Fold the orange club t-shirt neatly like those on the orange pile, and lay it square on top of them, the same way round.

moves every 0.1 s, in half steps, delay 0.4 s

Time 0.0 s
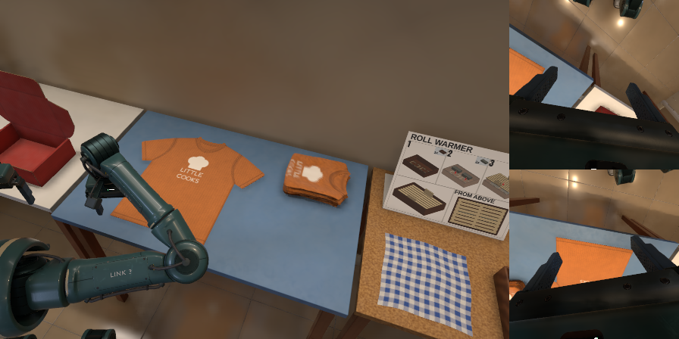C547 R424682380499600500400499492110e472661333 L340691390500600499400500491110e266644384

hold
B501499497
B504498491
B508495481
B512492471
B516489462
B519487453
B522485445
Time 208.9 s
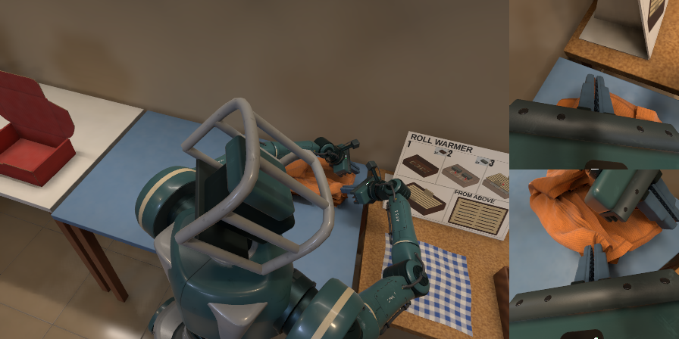C547 R592729442450565557575500566003e600691338 L610733468575565511493524403003e502683433

R465456472509502509500 L458450498498500492500
R456450468510502507500 L455446499498500492500
R450446462510502507500 L452442501498500492500
R445442459509500509500 L450436501498500492500
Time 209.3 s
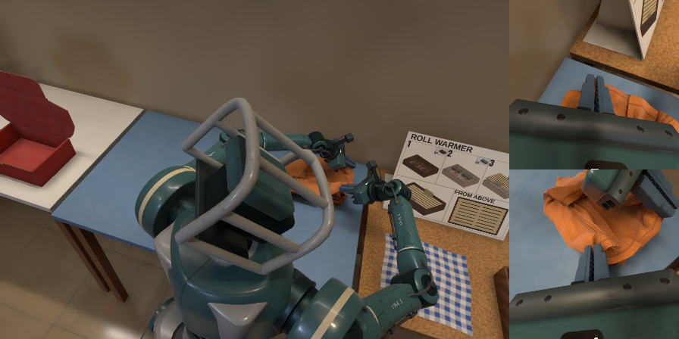C547 R588723438449562559576500565003e604692332 L604726468577563512495525403003e491679441

R439442456509500509500e519490456 L445436500498500492500
R437440457509502509500e517488459 L446436499498500492500
R439438461510502510500 L446436499498500492500
R442438465512500511500 L449436498498498490500
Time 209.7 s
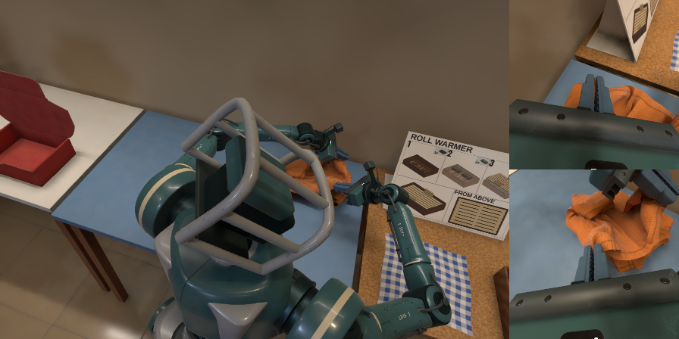C547 R579713431447555564577499564003e608693322 L594714468581558511497523403003e478673447

R444440465512500511500 L449438498498498490500
R443440467514500512500 L448440495497498489500
R444438468514498512500 L448438495498496487500e439476499
R443438470514498512500 L450438496499496488500e443476497
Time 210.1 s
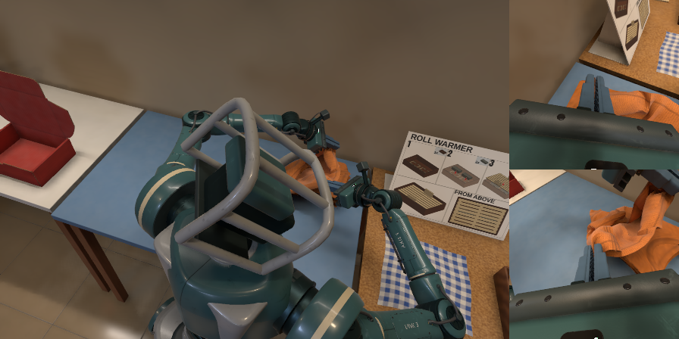C547 R566700423445547569578500563003e611691314 L582700468584553511499522402003e464669451

R445440471514500512500 L451440494499496488500
R447442472514500512500 L452442493497496489500
R448444475512500511500 L454446493498496490500
R450444475512500511500 L455446494498496490500
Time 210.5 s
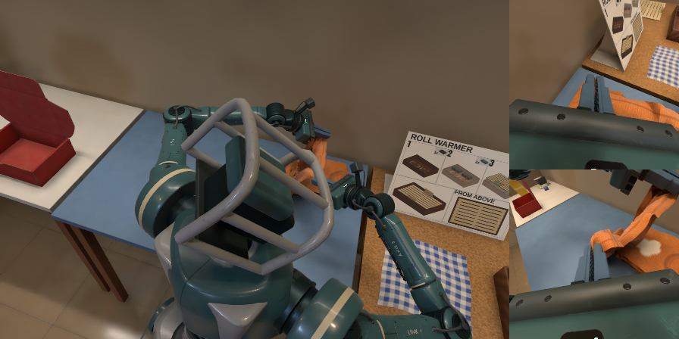C547 R554687416441536573578500563003e612691309 L571687467588546513504520402003e450665451

R451448476511500508500 L457450495498498490500
R455452478511498508500 L460452495498498490500
R458454482510498507500 L463456494499498493500
R459456483509500509500 L467458494499496493500
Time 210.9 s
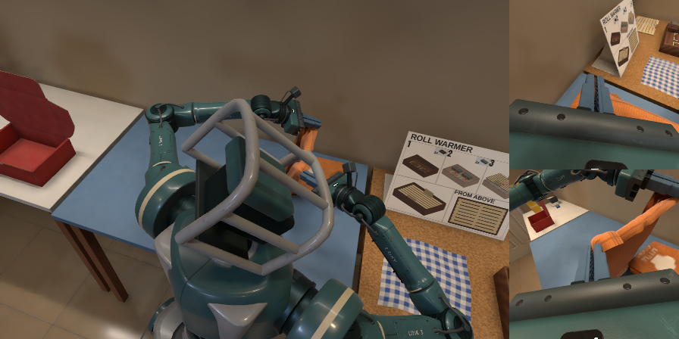C547 R543675410439524576578500563003e613690309 L561675465591539515508519402003e439662449

R464462483508500506500 L469464495499496493500
R471468487508500506500 L475468496499498493500
R482480491 L485480499
hold
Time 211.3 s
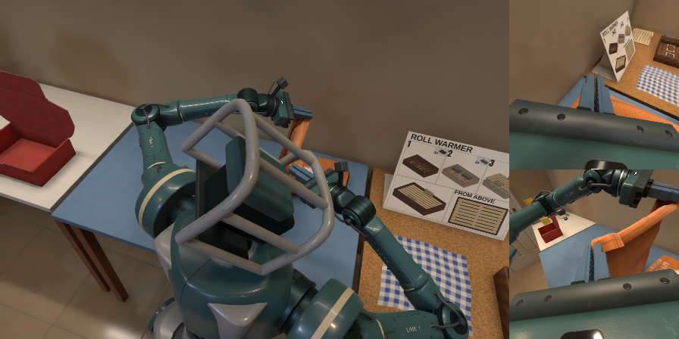C547 R534664406438514577578500563003e612690312 L553665464593534516511517402003e430661447

hold
R500500500
hold
hold
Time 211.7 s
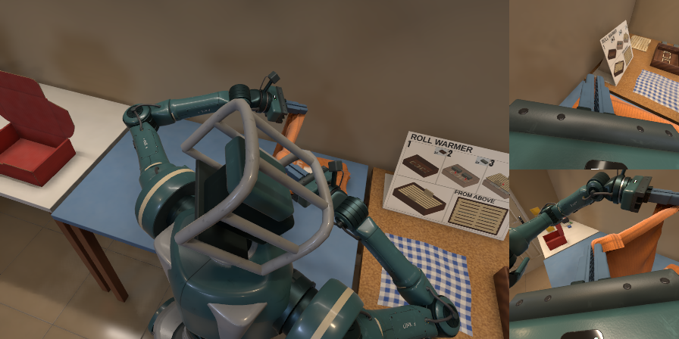C547 R528659404438509578578500563003e610692317 L548660463594530517513516402003e424660445

hold
hold
hold
L500500500
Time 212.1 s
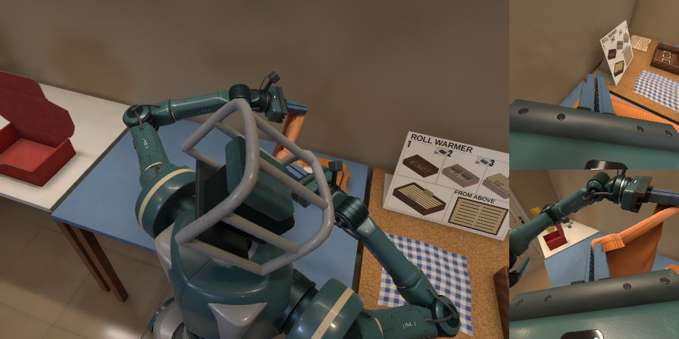C547 R528659404438509578578500563003e610692317 L549660463594530517513516402003e424660445

hold
hold
hold
hold
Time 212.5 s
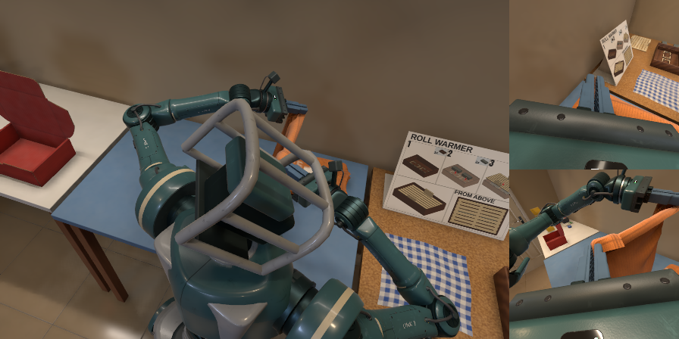C547 R528659404438509578578500563003e610692317 L549660463594530517513516402003e424660445

hold
hold
hold
hold
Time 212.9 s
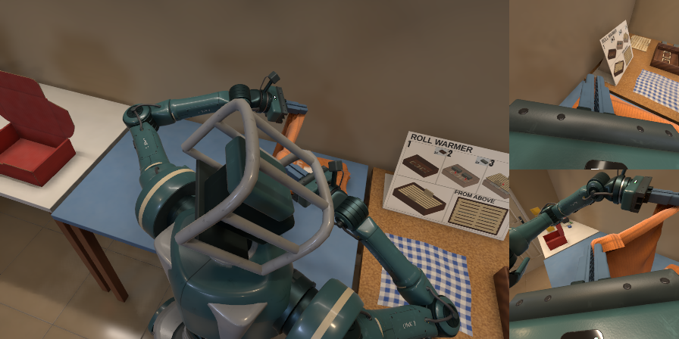C547 R528659404438509578578500563003e610692317 L549660463594530517513516402003e424660445

hold
hold
hold
hold
hold
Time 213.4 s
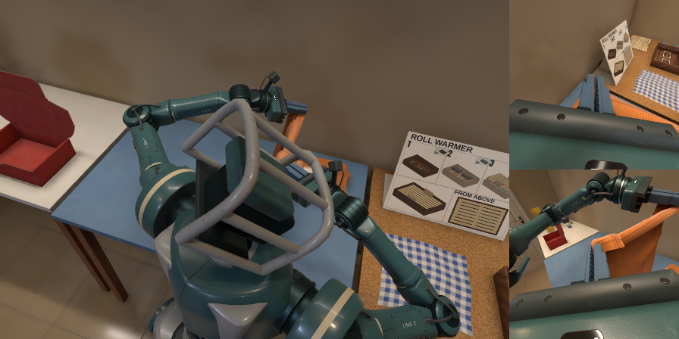C547 R528659404438509578578500563003e610692317 L549660463594530517513516402003e424660445

hold
hold
hold
hold
hold
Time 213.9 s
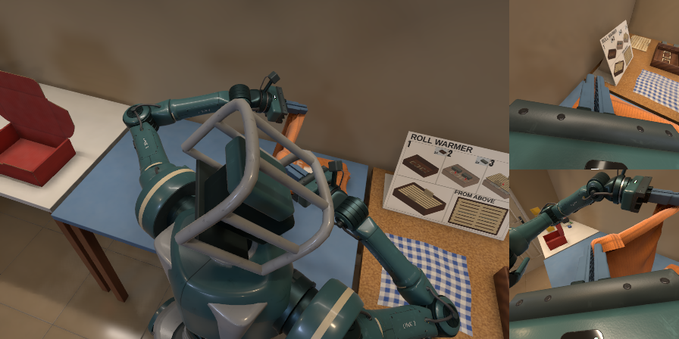C547 R528659404438509578578500563003e610692317 L549660463594530517513516402003e424660445

hold
hold
hold
hold
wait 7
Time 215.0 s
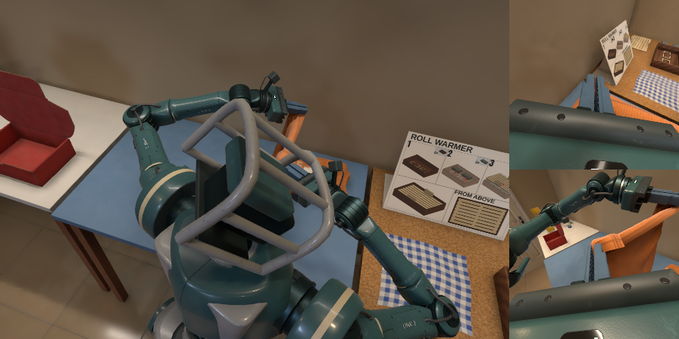C547 R528659404438509578578500563003e610692317 L549660463594530517513516402003e424660445

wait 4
R490488497504498502500e500494504 L493490501499498497500
R480476496506496506500 L483478502498496495500
R471468496508496506500 L477468501498496490500
R469464495509496509500 L474464502498496490500
R467458494510496510500 L470460502497496489500
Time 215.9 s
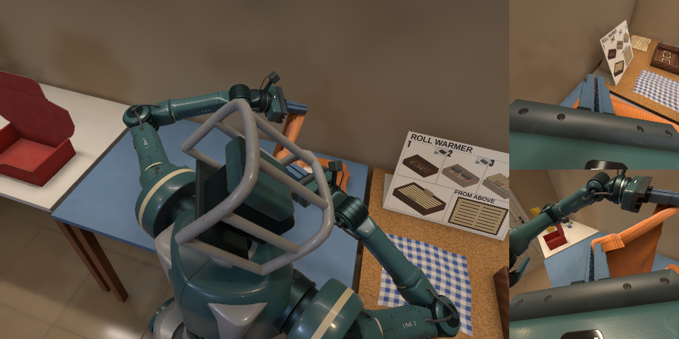C547 R528659404438509578578500563003e610692317 L548660463594530517513516402003e424660445

R463454494512496511500 L467456503498496487500
R460452495512494511500 L465454502498494487500
R458450494512494511500 L465456502496494486500
R461450493512494511500 L465454502496494486500
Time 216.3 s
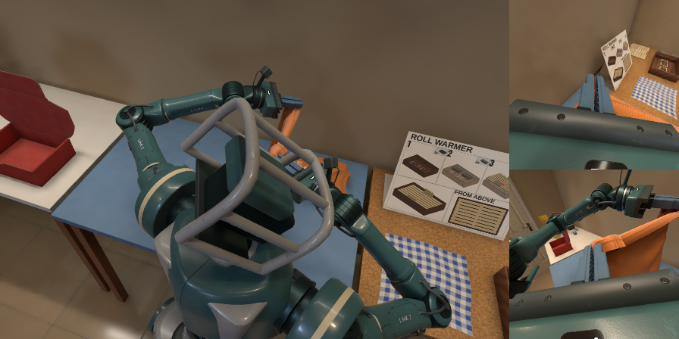C547 R522652403435501576576500565003e608693322 L544653463595525519516514402003e420659443

R462452491512494511500e468506544 L467456503498496487500
R465456493510494510500e469504540 L469458504498496487500
R467460494510496510500e468504539 L471462503498496487500
R472466494509496509500 L475466505498496490500
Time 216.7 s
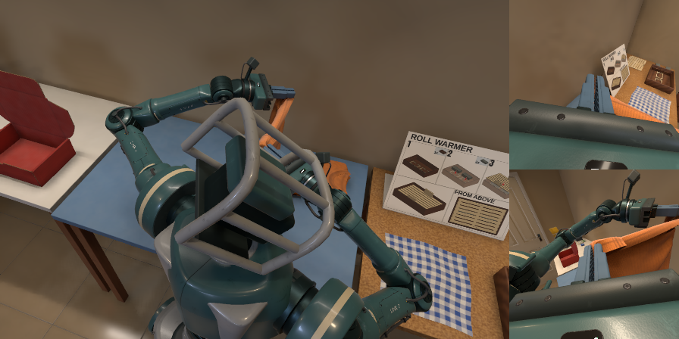C547 R514642402433489573574500567003e602695332 L536644463596516522521509403003e414659439

R476470494508496506500 L479472505499496493500
R485482494 L489484503
L496496503499498497500
hold
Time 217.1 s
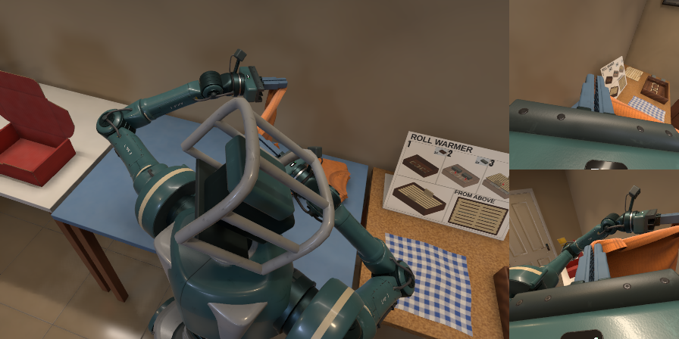C547 R507633402432479570572500570003e595696341 L530635463597508524524505403003e409658435

hold
L501500503
hold
hold
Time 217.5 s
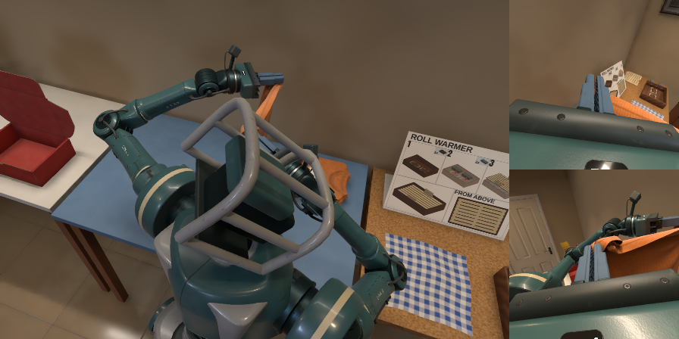C547 R504630401432476569571500570003e592697345 L528632463597506525525504403003e407658434

hold
hold
hold
hold
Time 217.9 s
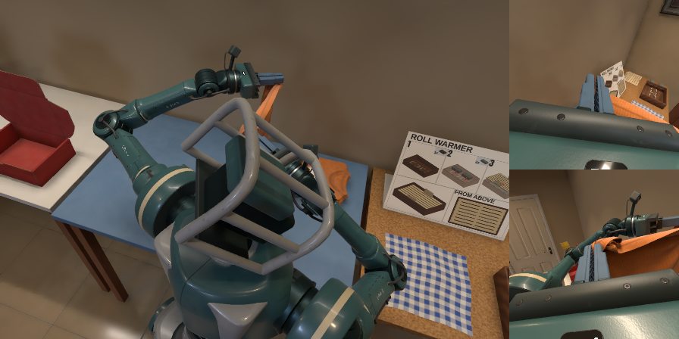C547 R504630401432476569571500570003e592697345 L528632463597506525525504403003e407658434

hold
hold
R499498497
hold
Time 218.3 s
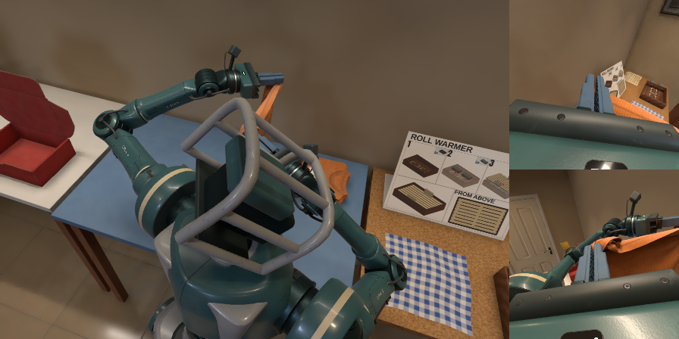C547 R504630401432476569571500570003e592697345 L528632463597506525525504403003e407658434

B499502501
B498506502
B497510504
B495514505
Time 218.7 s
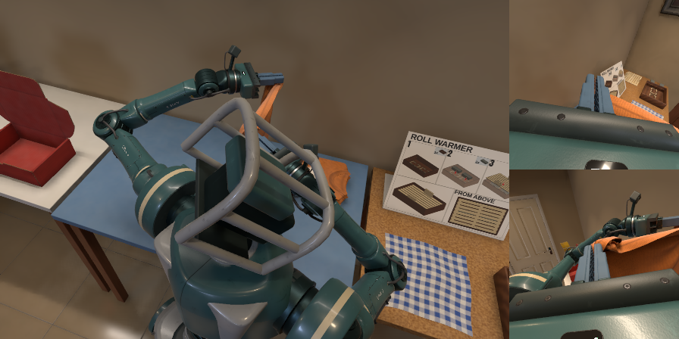C547 R504630401432476569571500570003e592697345 L528632463597506525525504403003e407658434

B494519507
B493523508
B491526510
R498500499 B490529511
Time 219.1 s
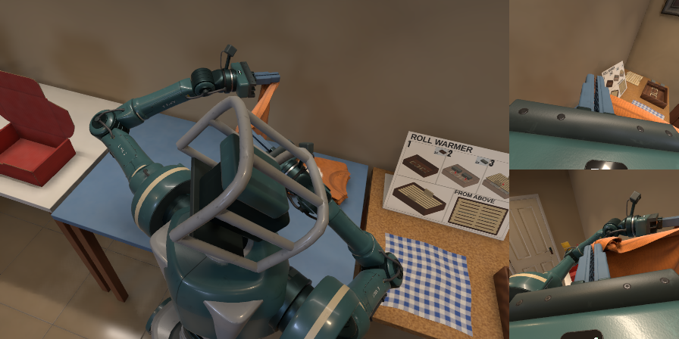C547 R501630402431476568570500571003e589696346 L524632465596506526526504404003e404658434

B489532512
B489534512
B488536513
B487537514
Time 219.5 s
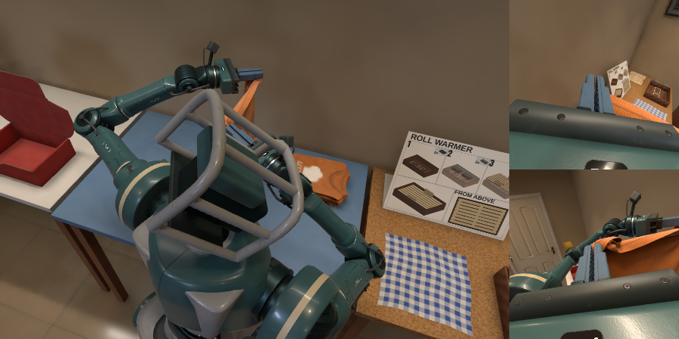C547 R489630407429476567569500573003e580696352 L511632470596506529528504404003e393658436

B487538515
B487539514
B487539514
B486538514
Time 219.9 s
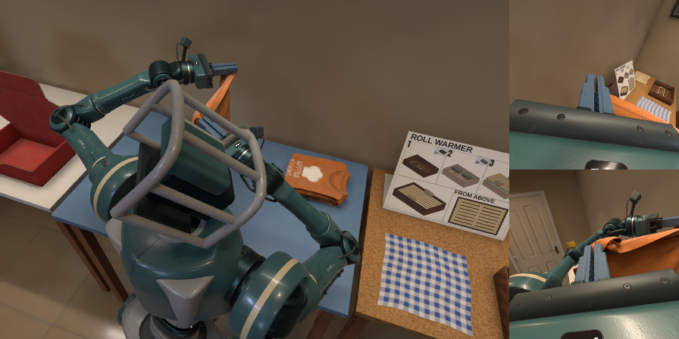C547 R472630413427476564566500575003e565696361 L491632477595506532532504405003e375658438

B487537514
B488536514
B489534513
B489531512
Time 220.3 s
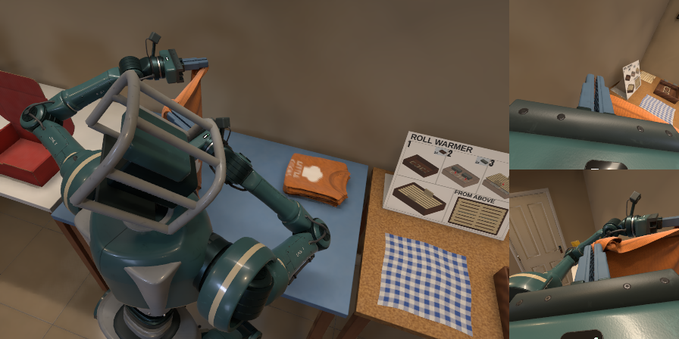C547 R452630419424476561563500578003e548697371 L468632483593506536536504407003e355658440

B490528510
B492525509
B493522508
B494518507
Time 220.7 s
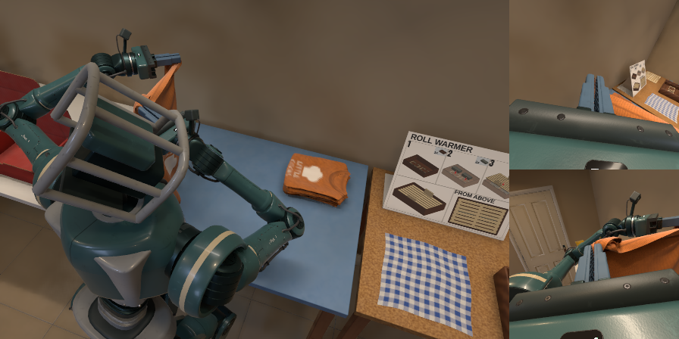C547 R434630423422476558560500580003e531697380 L448632488592506540540504408003e335658441

B495514505
B497509503
B498505502
hold
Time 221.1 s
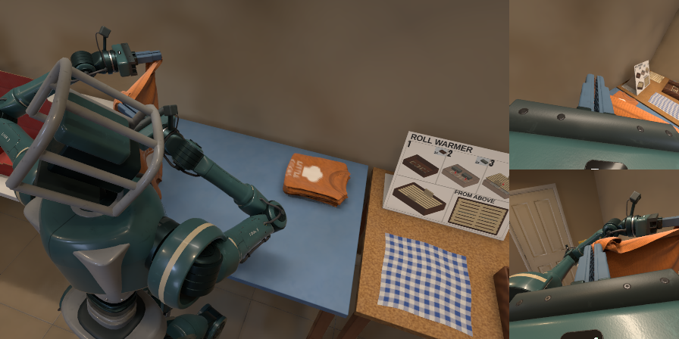C547 R422630426420476556557500582003e519697385 L433632491590506542542504409003e322658441

hold
hold
hold
hold
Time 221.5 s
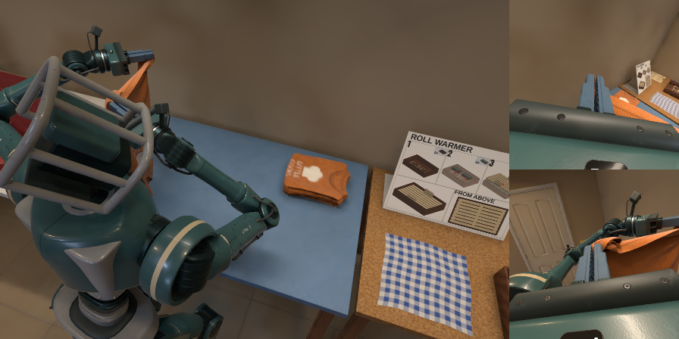C547 R417630427420476555557500582003e514697387 L429632492590506543543504410003e316658441

R500500500500500500500 L500500500
hold
hold
hold
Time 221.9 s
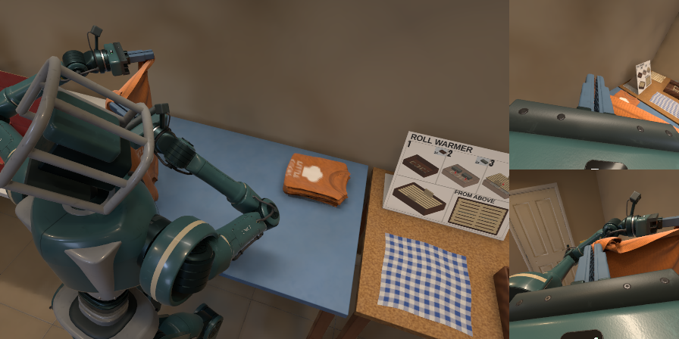C547 R418630426420476555557500582003e514697387 L429632492590506543543504410003e316658441

hold
hold
hold
hold
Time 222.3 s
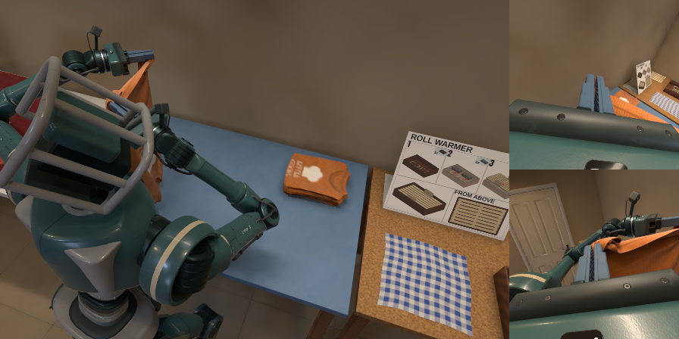C547 R418630427420476555557500582003e514697388 L429632492590506543543504410003e316658440

hold
hold
hold
hold
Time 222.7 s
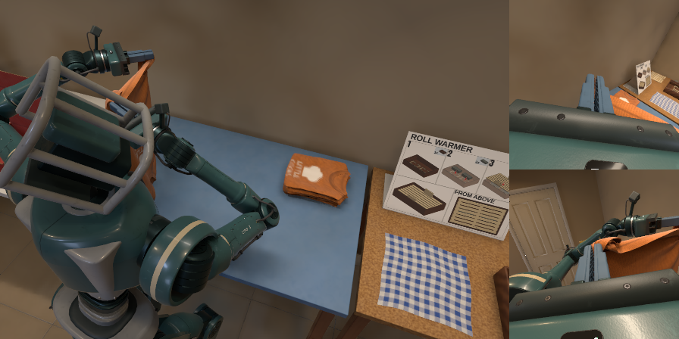C547 R418630427420476555557500582003e514697388 L429632492590506543543504410003e316658440

hold
hold
hold
hold
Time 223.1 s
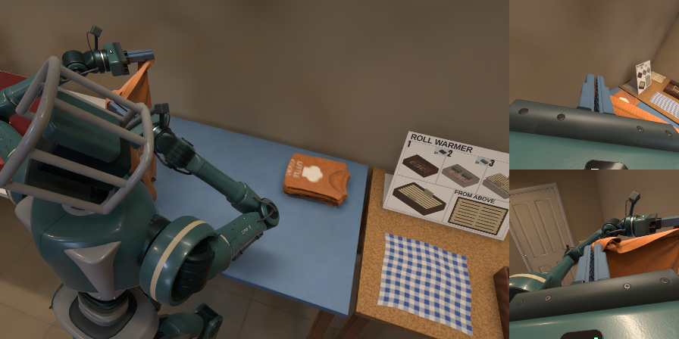C547 R418630427420476555557500582003e514697388 L429632492590506543543504410003e316658440

hold
hold
hold
hold
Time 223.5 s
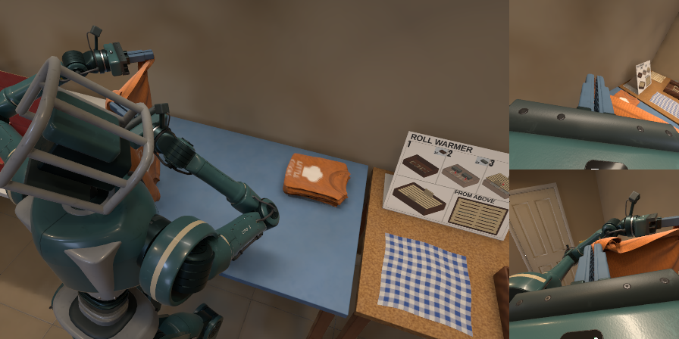C547 R418630427420476555557500582003e514697388 L429632492590506543543504410003e316658440

hold
hold
hold
hold
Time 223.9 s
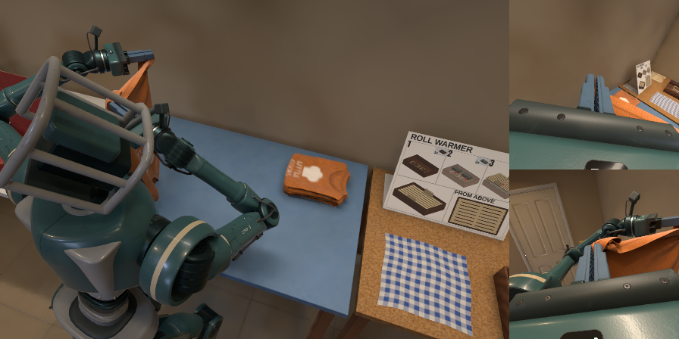C547 R418630427420476555557500582003e514697388 L429632492590506543543504410003e316658440

hold
hold
hold
hold
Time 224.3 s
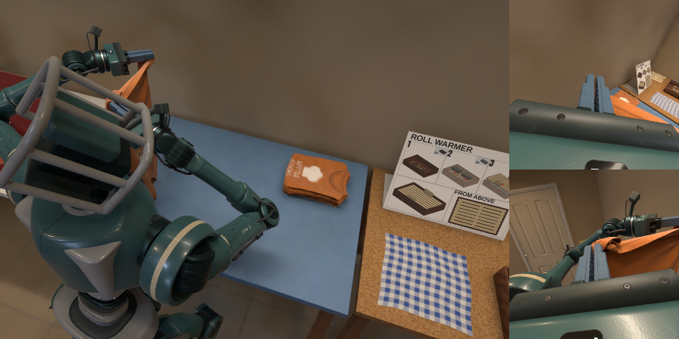C547 R418630427420476555557500582003e514697388 L429632492590506543543504410003e316658440

hold
hold
hold
hold
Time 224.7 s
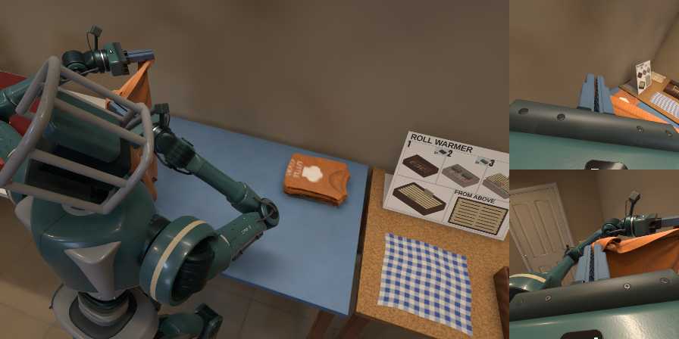C547 R418630427420476555557500582003e514697388 L429632492590506543543504410003e316658440

hold
hold
hold
hold
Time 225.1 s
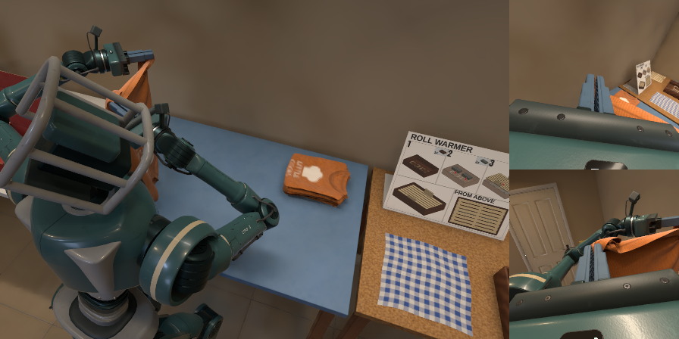C547 R418630427420476555557500582003e514697388 L429632492590506543543504410003e316658440

hold
hold
hold
hold
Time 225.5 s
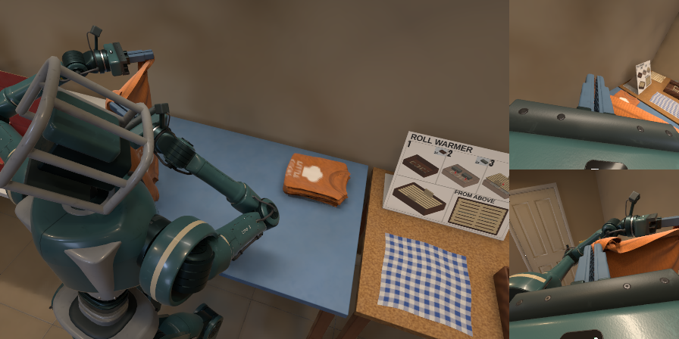C547 R418630427420476555557500582003e514697388 L429632492590506543543504410003e316658440

hold
hold
hold
hold
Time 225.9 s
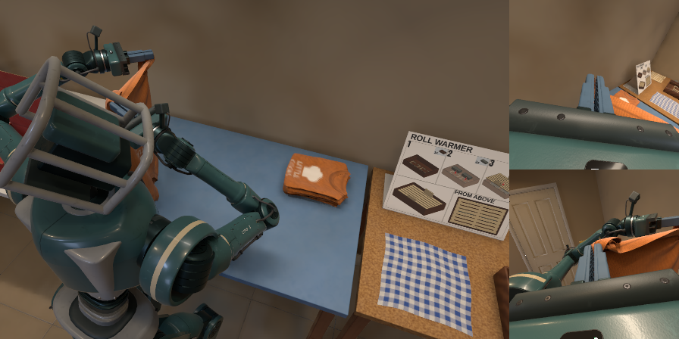C547 R418630427420476555557500582003e514697388 L429632492590506543543504410003e316658440

hold
R477500508499496497500 L489502512501506503500
R454502519497492496500 L477502522500510504500
R444502525497492496500 L469502524501512503500
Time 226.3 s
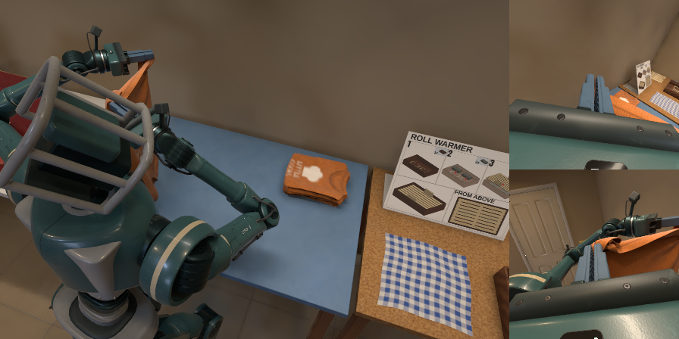C547 R418630427420476555557500582003e514697388 L429632492590506543543504410003e316658440

R449502523497492496500 L473502522501512503500
R454502519498492495500 L475502521502512505500
R459504517497492494500 L476502519502512505500
R463506514497492494500e491470518 L478502516502512505500
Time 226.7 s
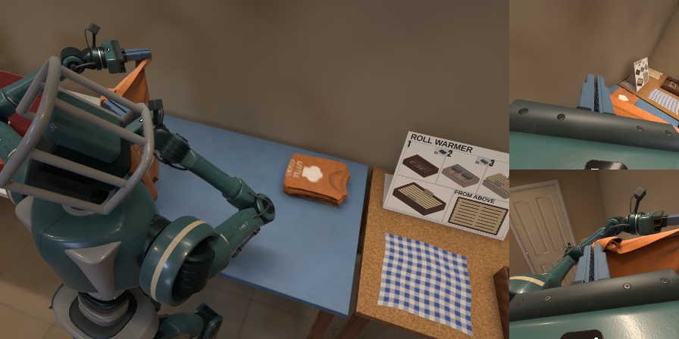C547 R412630430418479553554500584003e511695390 L426632494592507539538504408003e315659440

R467506512497490496500 L482502513501512503500
R470506509498490495500 L484502512503512504500
R475508509497492494500 L484504509502510505500
R478514507494492490500 L485510508502508508500
